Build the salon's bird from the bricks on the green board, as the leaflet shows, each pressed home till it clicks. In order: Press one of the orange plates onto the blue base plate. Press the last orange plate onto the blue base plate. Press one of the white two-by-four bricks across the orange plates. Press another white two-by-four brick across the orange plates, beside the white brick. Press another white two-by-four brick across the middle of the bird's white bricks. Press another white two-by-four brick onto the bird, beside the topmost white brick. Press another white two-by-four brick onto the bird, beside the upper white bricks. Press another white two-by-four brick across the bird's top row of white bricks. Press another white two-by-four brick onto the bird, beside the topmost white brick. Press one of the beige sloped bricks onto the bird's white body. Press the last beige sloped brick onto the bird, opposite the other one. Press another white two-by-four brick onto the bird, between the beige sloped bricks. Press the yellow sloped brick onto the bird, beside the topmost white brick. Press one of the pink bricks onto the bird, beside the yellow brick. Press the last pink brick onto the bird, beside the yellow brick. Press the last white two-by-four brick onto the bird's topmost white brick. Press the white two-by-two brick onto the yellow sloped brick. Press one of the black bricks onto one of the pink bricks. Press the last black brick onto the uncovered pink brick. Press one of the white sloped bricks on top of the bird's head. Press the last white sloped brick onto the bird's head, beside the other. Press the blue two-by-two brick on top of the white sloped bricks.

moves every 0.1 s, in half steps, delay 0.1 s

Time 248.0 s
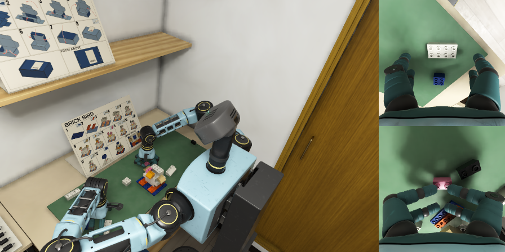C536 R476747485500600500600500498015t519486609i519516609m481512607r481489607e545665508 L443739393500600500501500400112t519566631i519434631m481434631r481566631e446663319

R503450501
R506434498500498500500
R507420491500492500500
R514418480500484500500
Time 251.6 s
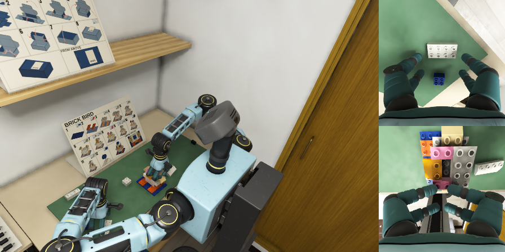C536 R495729452502600501561499579015t519486610i519516609m481512607r481489607e544656507 L443739393500600500501500400069t519543631i519457631m481457631r481543631e446664319

R503512501 Li500498500m500498500
R503512501
R503512501
R503512501e497498497
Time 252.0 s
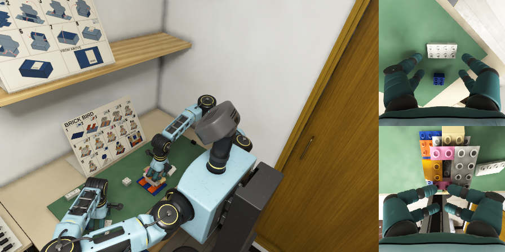C536 R495730452501600501561499579015t519486609i519516609m481512607r481489607e544657507 L443739392500600500501500400072t519544631i519456631m481456631r481544631e446664319

Re497498497
R503510501
R503508501
R503504501
R503500501
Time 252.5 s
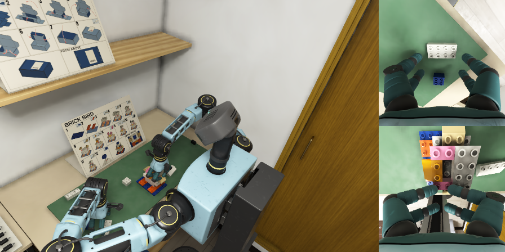C536 R495731452501600501561499579015t519486609i519517609m481512607r481489607e544656506 L443739392500600500501500400072t519544631i519456631m481456631r481544631e446664319

L503498501
hold
hold
R503500501t500501500i500497498 L502508499
R503498501t500500499i500500499 L502518499
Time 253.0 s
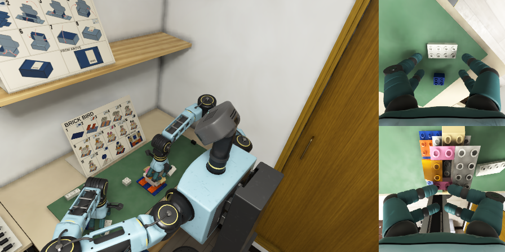C536 R495730452501600501561499579015t519486609i519516609m481512607r481489607e544656506 L443738393500600500501500400072t519544631i519456631m481456631r481544631e446664319

Rt500498500i500502500m500502500r500498500 L504528499
R503496501t500495500i500505500m500505500r500495500 L504532499
R502490499t500494500m500507500r500493500 L504530499
R503482501500502500500t500495500m500507501r500492501 L502524499t500494500i500505500m500505500r500495500
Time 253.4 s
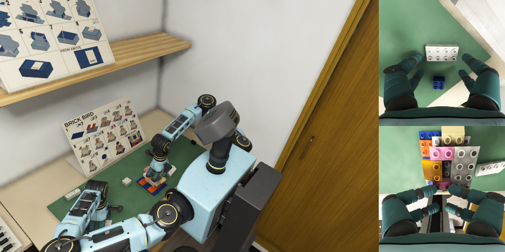C536 R495730452502600501561499579021t519483609i519519609m481515607r481486607e544655506 L443744392500600500501500400072t519544631i519456631m481455631r481544631e446665320

R508478510500506500500t500496500i500502500m500506501 L502514499t500488500i500511500m500511500r500489500
R514480521500512500500t500498500m500504501r500496501 Lt500488500i500511500m500511500r500489500
R522484539500520500500m500502501 L503502501t500492500i500511499m500511499r500489499
R530492557500528500500m500501501 L503500501t500501500i500499500m500512500r500488500
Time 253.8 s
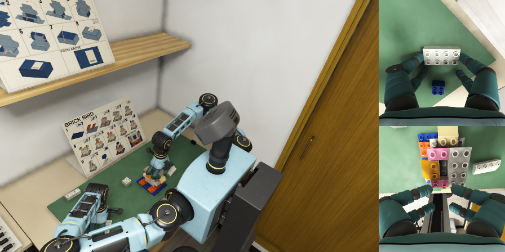C536 R496727454502600500565499576028t519478609i519522609m481521608r481479608e548654508 L443746392500600500501500400059t519537631i519461632m481465631r481534631e446665320

R538500574500536500500r500499501 Lt500494499i500508499m500507499r500493499
R542506585500542500500 Lt500483496i500525495m500519494r500481494
R545510588500544500500 Lt500472493i500539488m500531487r500470487
R546512590500544500500 Lt500471492i500543485m500530486r500470486
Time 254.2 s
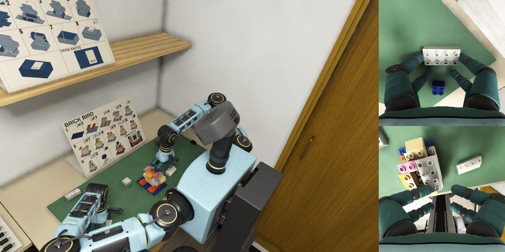C536 R502727467501600500580499560028t519478609i519522609m481522609r481478609e563656514 L443746392500600500501500400057t519535630i519462631m481481628r481518628e445666320

R546514590500544500500e589510513 Lt500468491i500547482m500522489r500478489
R546516590502546499500 Lm500512494r500487494
R545516588502546499500 Lt500469491i500547483r500488494
R545518588502546499500 L502498499
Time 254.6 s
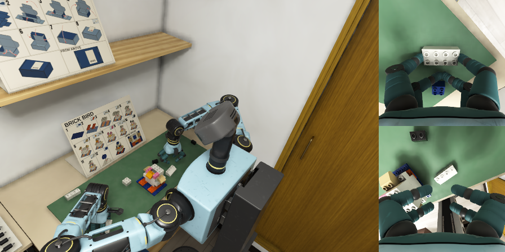C536 R510729483501600499593500536028t519478609i519522609m481522609r481478609e579658516 L443746392500600500501500400056t519534630i519462631m481494624r481505624e446666320

R546518590502546499500 L502488499
R546520590502544499500 L502476499
R546520590502544499500 L506454504500498500500e502484499
R545520588502544499500 L510436511500496500500
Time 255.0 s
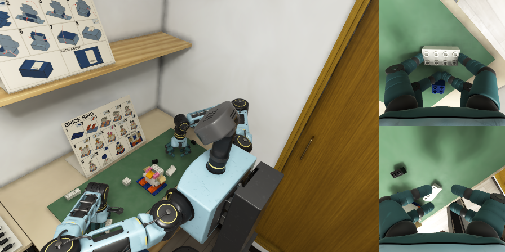C536 R518733499501600499600500509028t519478609i519522609m481522609r481478609e593662515 L443744393500600500501500400056t519534630i519462631m481494624r481505624e446665320

R545522588502546499500 L521422531500488500500
R546522590502546499500 L534418550500482500500
R544522591502546499500 L550424571500472500500
R544522591503544501500 L561434589500466500500e466454598
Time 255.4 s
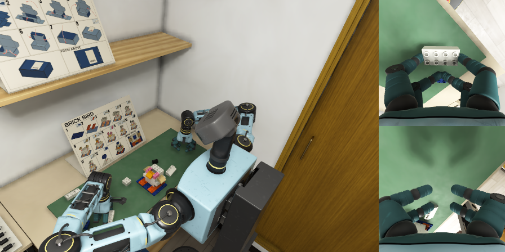C536 R526737515501600499598499481028t519478609i519522609m481522609r481478609e601665512 L447730399500600500509500400056t519534630i519462631m481494624r481505624e443659325

R543522589503544501500 L569448601500462500500e469448617
R545522586502544499500 L573458606500460500500e477450629
R540520579502542499500 L576468609502460499500e487460634
R536518572502538499500 L577474611502458499500e498466636
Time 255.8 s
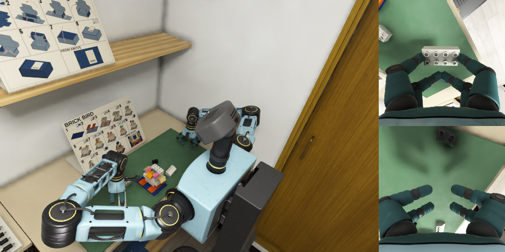C536 R533741531500600499589499455028t519478609i519522609m481522609r481478609e605667511 L459721416499600499531499405056t519534630i519462631m481494624r481505624e439651347

R529514558502530499500 L577480611502458499500
R525512547502524499500 L577486611502458499500
R517508530503516501500 L577490611504458499500
R511504519503510501500 L576496609504458499500e539494624
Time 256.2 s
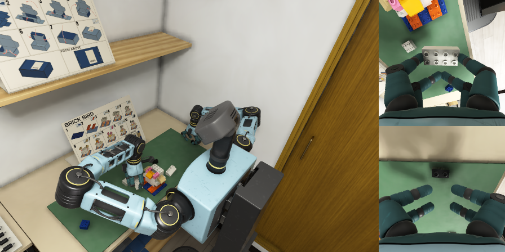C536 R538744541500600499580499439028t519478609i519522609m481522609r481478609e605667511 L472718436499600499554499416056t519534630i519462631m481494624r481505624e442647371

R505500509502506499500 L571500602504460499500e546496615
L566504593502464499500e550498601
L554508577502470499500
L542512560502476499500
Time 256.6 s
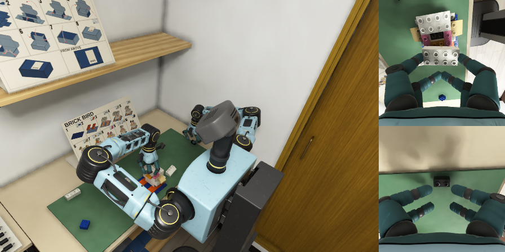C536 R539744543500600500577500437028t519478609i519522609m481522609r481478609e605667511 L484718454500600498572499431056t519534630i519462631m481494624r481505624e450646390

L527514541504484501500
L515514524504490501500
hold
L503504501
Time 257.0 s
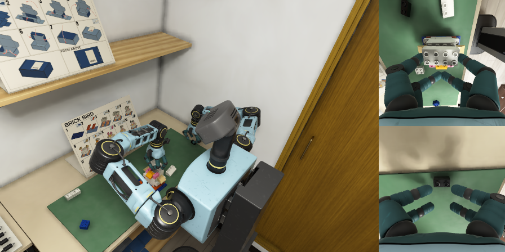C536 R539744543500600500577500437028t519478609i519522609m481522609r481478609e605667511 L489720461500600499579500438056t519534630i519462631m481494624r481505624e453648396

hold
hold
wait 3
R501498496 L498498494
R498498494
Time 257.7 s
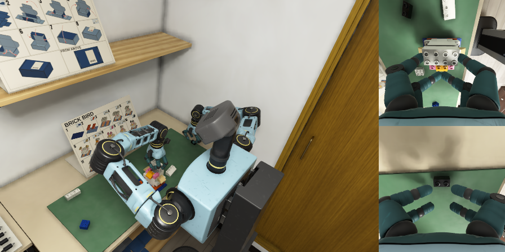C536 R539744543500600500577500437028t519478609i519522609m481522609r481478609e605667511 L489721462500600500579500439056t519534630i519462631m481494624r481505624e453648396

hold
hold
R501498497
hold
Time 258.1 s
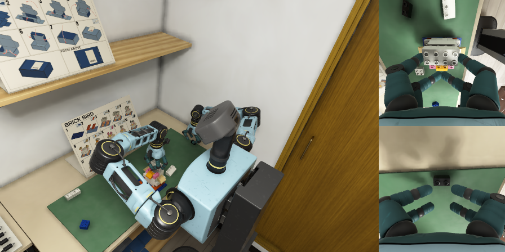C536 R539744543500600500577500437028t519478609i519522609m481522609r481478609e605667511 L489721461500600500579500439056t519534630i519462631m481494624r481505624e453648395

L501500497
L503502497
L504506494502498499500
L502508495
L501510496
L501508497
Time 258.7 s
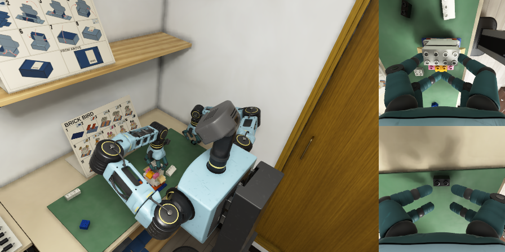C536 R539744543500600500577500437028t519478609i519522609m481522609r481478609e605667511 L489722461500600501579500439056t519534630i519462631m481494624r481505624e453649395

L501508497
L501508497
L501508497
hold
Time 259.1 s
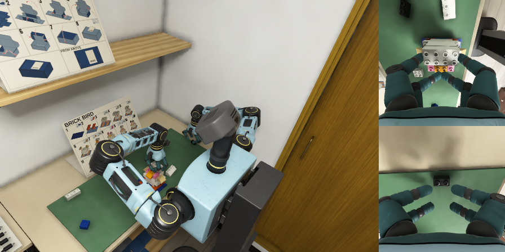C536 R539744543500600500577500437028t519478609i519522609m481522609r481478609e605667511 L489723461500600501579500439056t519534630i519462631m481494624r481505624e453649396

hold
L501512497
L501520497502500499500
L501526497
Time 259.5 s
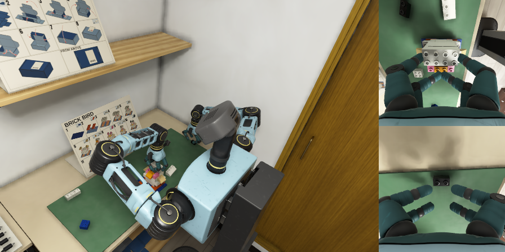C536 R539744543500600500577500437028t519478609i519522609m481522609r481478609e605667511 L490724461500600502579501439056t519534630i519462631m481494624r481505624e453650395

L499530496
hold
L499522498
L499512498
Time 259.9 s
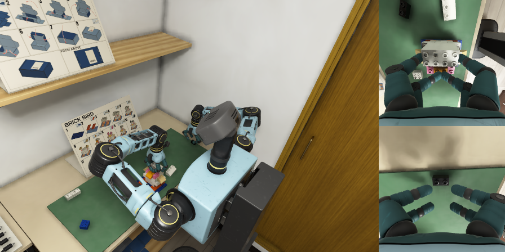C536 R539744543500600500577500437028t519478609i519522609m481522609r481478609e605667511 L490725461501600503579501439056t519534630i519461631m481494624r481505624e452650395

L499506498
L499504498
hold
hold
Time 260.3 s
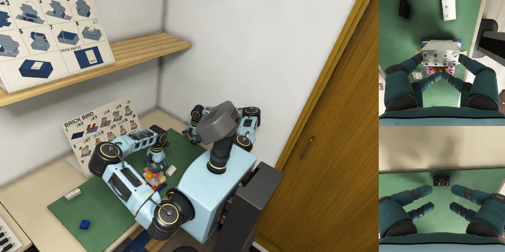C536 R539744543500600500577500437028t519478609i519522609m481522609r481478609e605667511 L490725461501600503579501439056t519534630i519461631m481494624r481505624e452650395

L499502498t500477494i500537490m500510495r500491495
L499498498t500492499i500513499m500503499r500497499
Lt500501500i500499500m500499500r500501500
L499496498t500503500i500497500m500497500r500503500
L499488498t500504500i500495500m500496500r500504500
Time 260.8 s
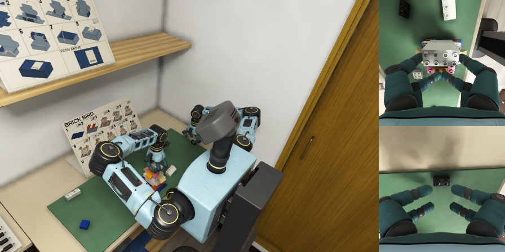C536 R539744543500600500577500437028t519478609i519522609m481522609r481478609e605667511 L490724461501600502579501439061t518537630i519459631m481492625r481507625e452650395

L501478496t500513501i500486500m500473506r500529506
L501466496t500513501i500490500m500470506r500531506
L499460496t500492501i500507500m500486505r500515505e502480493
L485462493t500488500e498482488
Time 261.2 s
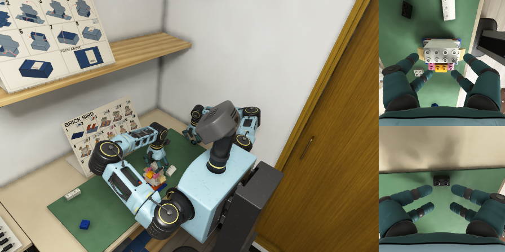C536 R539744543500600500577500437028t519478609i519522609m481522609r481478609e605667511 L489720461501600502579501439078t518546631i519451631m481468631r481532631e452648394

L469470490i500511500e491486480
L443486482498498501500t500490500i500511500m500502500e481494469
L420500477498496501500t500495500i500511500r500499500
L401516471498496501500t500495500i500505500
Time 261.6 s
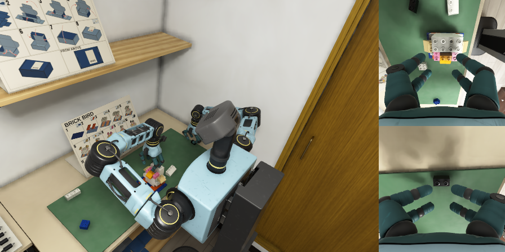C536 R539744543500600500577500437028t519478609i519522609m481522609r481478609e605667511 L481716459500600501580501440049t518531631i519466632m481471631r481529631e450646389

L393530467498496501500i500505500
L393546467498496501500t500497499i500504499m500505499r500495499
L400558469498496501500t500499500m500501500r500499500
L417566474i500502500m500499500
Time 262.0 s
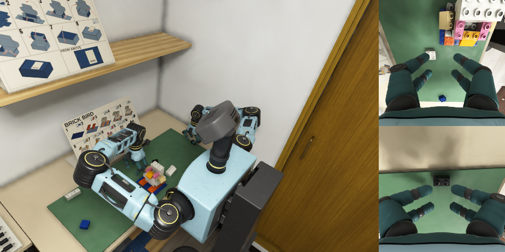C536 R539744543500600500577500437028t519478609i519522609m481522609r481478609e605667511 L462723454501600500582500442041t518528631i519471631m481473631r481527631e444651381

L436570480499498503500r500502500e487534488
L457566485e493530498
L473558490501498502500e497524503
L487542494
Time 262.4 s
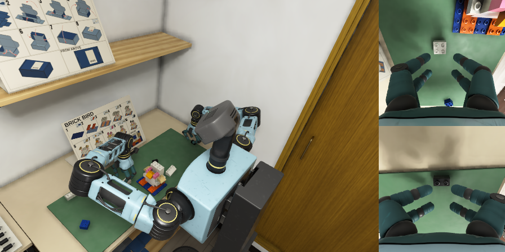C536 R539744543500600500577500437028t519478609i519522609m481522609r481478609e605667511 L453735451500600499582500443041t518529631i519471631m481472631r481529631e442657379

L496528495
hold
L501504497
hold
